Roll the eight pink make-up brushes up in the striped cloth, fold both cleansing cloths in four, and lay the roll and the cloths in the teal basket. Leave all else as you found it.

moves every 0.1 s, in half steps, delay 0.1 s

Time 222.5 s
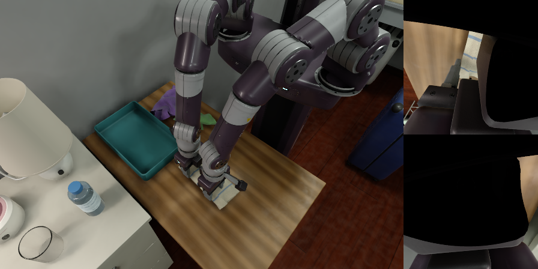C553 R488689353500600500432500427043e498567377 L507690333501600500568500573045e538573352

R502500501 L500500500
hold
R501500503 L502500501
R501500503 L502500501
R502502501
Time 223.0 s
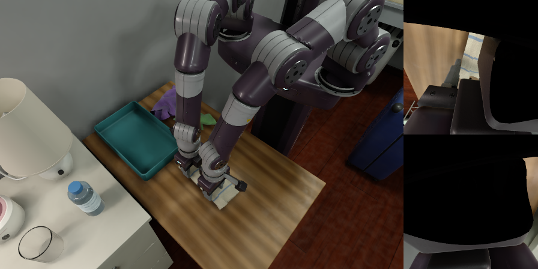C553 R488689353500600500432500427043e497568377 L507691332501600500568500573045e538573351

L501500503
R500500500 L501502503
R499500502 L500502500
R499502502 L498500499
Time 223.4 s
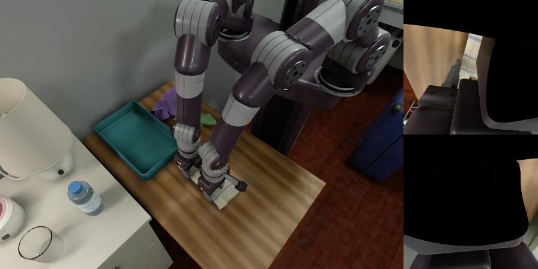C553 R488690353500600500432500427043e497568377 L507691333501600500568500573045e538574351

R498502499 L498500499
R497500496 L497502496
R497500496 L497502496
R497500496 L497500496
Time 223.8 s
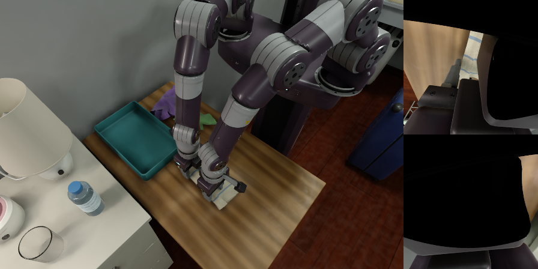C553 R487691352500600500432500427043e497569377 L506692332501600500568500573045e537575351

R497500496 L497500496
R496500498 L496500498
R496500498 L496500498
R496502498 L497500496
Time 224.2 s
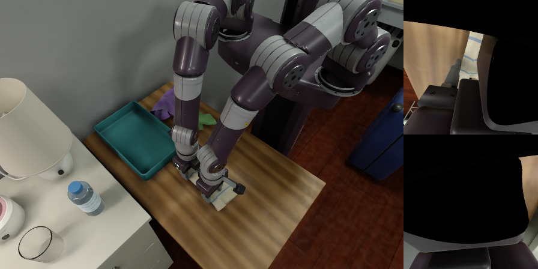C553 R486691351500600500432500427043e497570377 L505692331501600500568500573045e537576350

R496502498 L497502496
R497500496 L497502496
R497500496 L497500496500500500497
R497502496 L497500496500500500508
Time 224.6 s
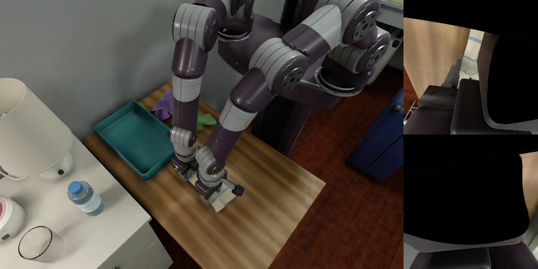C553 R485691350500600500432500427043e496571377 L504693330501600500568499573042e537577350

R497502496 L496502498
R496502498 L496502498
R496502498 L496500496
R497502496 L496500496
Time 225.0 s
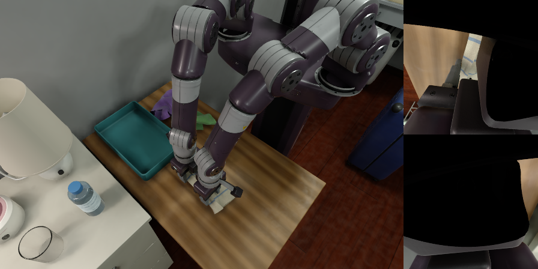C553 R484692349500600500432500427043e496572376 L504693329501600500568499573043e536578349

R497500496 L497500496
R496500498 L499500497
R496502498 L499502497
R497502496 L496502498
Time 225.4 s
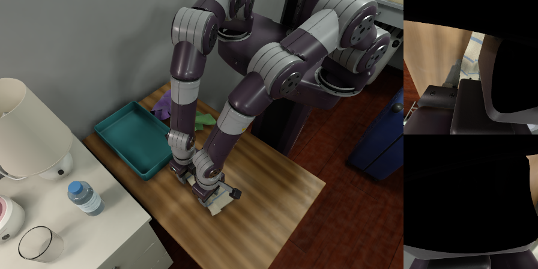C553 R484693349500600500432500427043e495573376 L503693328501600500568499573043e536579349

R497502496 L496502498
R496502496 L496502496
R496502496 L496502496
R497502496 L496502496
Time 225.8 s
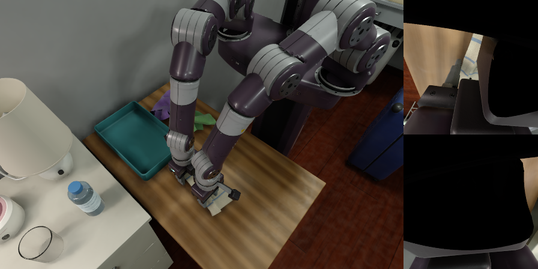C553 R483693348501600500432500427043e495574376 L502694327501600500568499573043e536579349

R496502498 L497502496
R497502496 L497502496
R497502496 L497500496
hold
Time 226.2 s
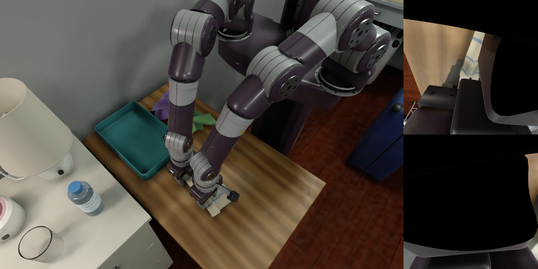C553 R482693347501600500432501427043e495574376 L501694326501600500568499573043e536580348

R498502499
hold
hold
R502500501
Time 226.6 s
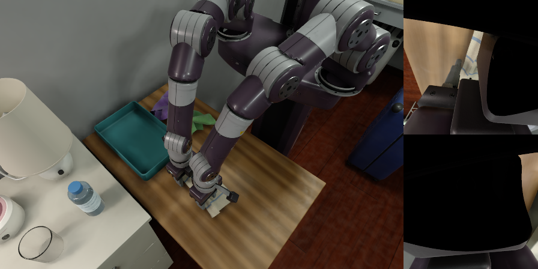C553 R482693346501600500432501427043e495574376 L501694326501600500568499573043e536580348

R502500501499500502497 L500500500499500502497
R500500500
R498500499499500502496 L498500499500500500495
R498500499 L498500499
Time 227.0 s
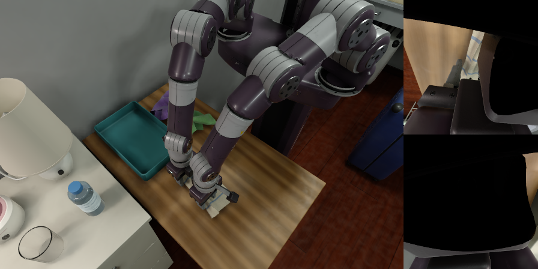C553 R482693346500600500432500427036e495574376 L501693326501600500568500573036e536580348

R498500499500500500496 L496500498500500500496
R498500499 L496500498
R498500499500500500496 L498500499499500502494
L498500499
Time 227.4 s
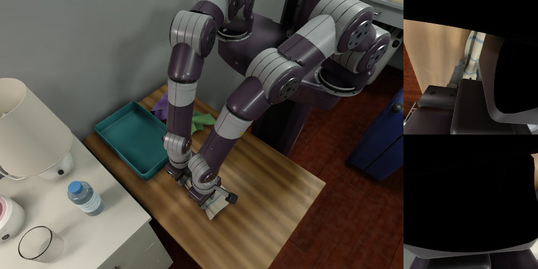C553 R481693346500600500432500427029e494574376 L500693325501600501568499573026e535580348

R499500497497500501494 L499500497500500500497
L497500496
R498500499500500500497 L496500498497500501496
R498500499 L498500499
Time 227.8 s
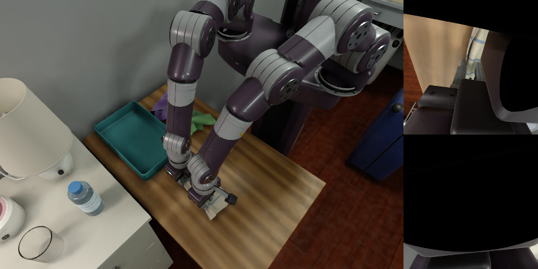C553 R481693345500600499432500427020e494574376 L499693324501600501568499573020e535581347

R498500499500500500496 L498500499500500500495
R499500497 L497500496
R498500499500500500495 L497500496500498500496
R498500499 L496500498
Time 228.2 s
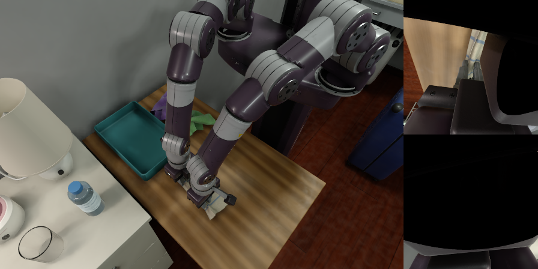C553 R480692344500600500432500427013e494575376 L499694324501600501568499573014e535581347

R500502500500498500496 L498500499499500502495
L498500499
R501500503500500500497 L497500496
L498500499498498499497
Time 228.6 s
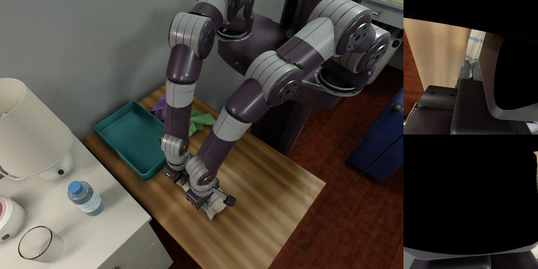C553 R480693344500600500432500426002e494575376 L498693323500600500568500573008e535582347

hold
L501498503500500500497
R502500501500500500497 L502498501
hold
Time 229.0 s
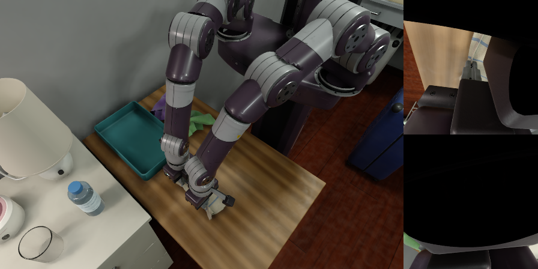C553 R480693344500600500432500427002e494575376 L498694323501600500568499573003e535582347

L502498501500500500504
R500498500500500500504
hold
R501500503
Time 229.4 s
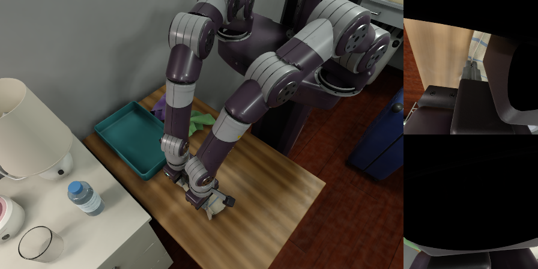C553 R479692344500600500432500427002e494575376 L498694323501600500568499573003e535582347

hold
hold
hold
hold
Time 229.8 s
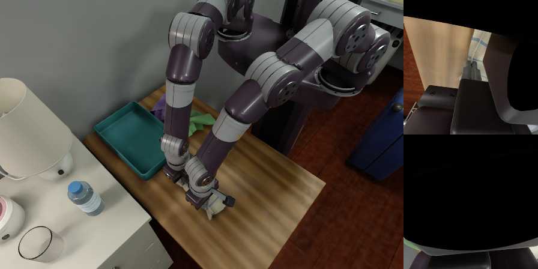C553 R480693344500600500432500427002e494575376 L498694323501600500568499573003e535582347

R500498500
R498496499 L500496500
R496492498 L498492499
R496490496499500502500 L498490499499500502500
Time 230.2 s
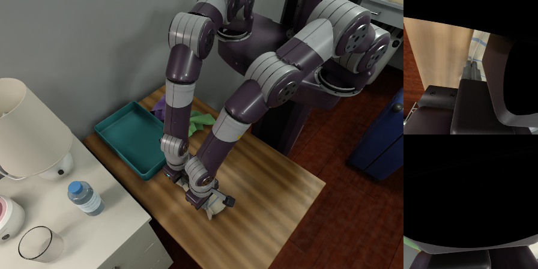C553 R479692344500600500432500427002e494575376 L498693323501600500568499573003e535581347

R494488495 L498490499
R495488493 L499490497
R494490495 L499490497
R494492495 L498490499
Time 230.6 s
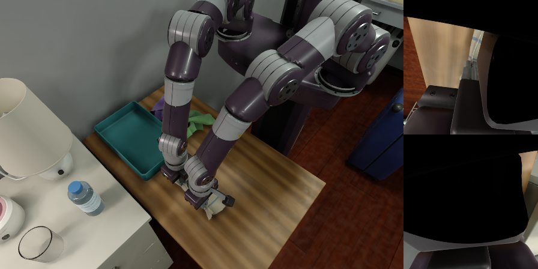C553 R478690342500600500432500427002e493574376 L497691322500600500568500573003e535580347

R494492495 L496490498
R495490493 L497490496
R493490492 L499490497
R492492494 L497490496
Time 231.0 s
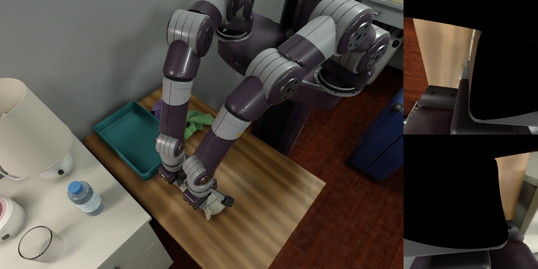C553 R476688340500600500432500427002e493574377 L497690321500600500568500573003e535579346

R496494496
R497496496 L498496499
L500496500
hold
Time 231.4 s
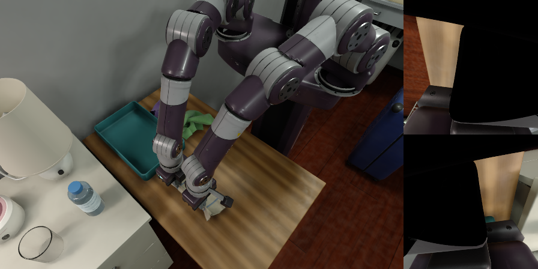C553 R475688339500600500432500427002e493574377 L496689321500600500568500573003e535579346

hold
hold
R503496504 L501496503
R503494504 L501492503
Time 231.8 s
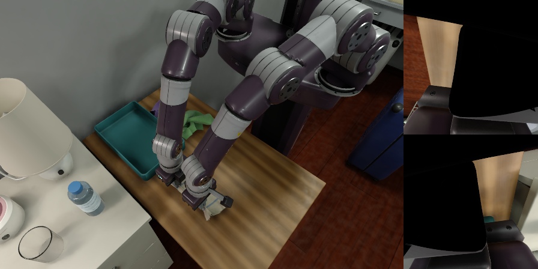C553 R475688339500600499432499427002e493574377 L496689321500600500568500573003e535579346

R504490504502500501500 L503490504
R504488504 L504488504
R504486504 L504486504
R504486506 L503484504
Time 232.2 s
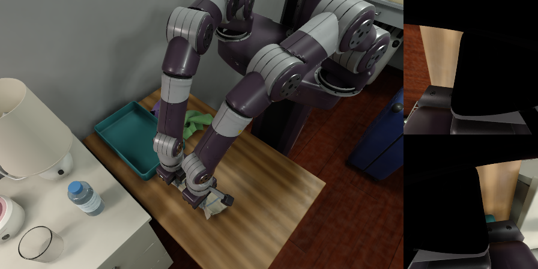C553 R476685340499600500432500427002e493572377 L496686321500600500568500573003e536577347

R504486506 L503486504
R504488506 L504486504
R504488504 L504486504
R504486504 L503486504
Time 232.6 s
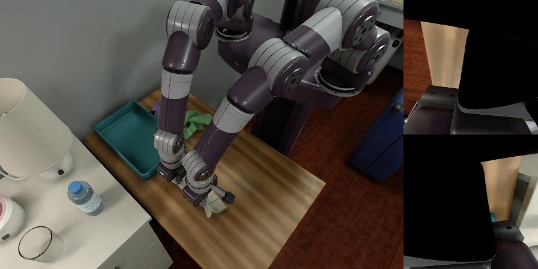C553 R476683341499600500432500427002e494569377 L497684322500600500568500573003e536574347

R504488504 L503488504
R504492504 L502490501
hold
hold
